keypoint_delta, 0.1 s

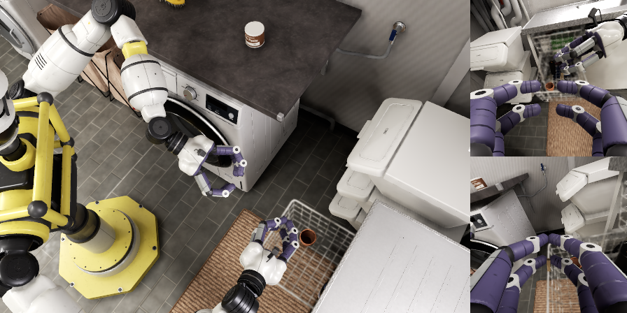R 62 1309 413, 42 40 81, 80 25 -54, 0, tips 29 -12 234, 29 11 234, -29 15 235, -29 -16 235. L -93 1239 566, 78 49 -39, -53 18 -83, 33, tips 29 29 211, 29 -30 211, -29 -29 211, -29 30 211. Camera 1644, -7 88 48, 100 8 0

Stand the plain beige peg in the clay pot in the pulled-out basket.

R518539513521509485519505482t500501500i500498499m500494498r500505498 L500490519485508478515497526t500514516i500479523m500479523r500521523
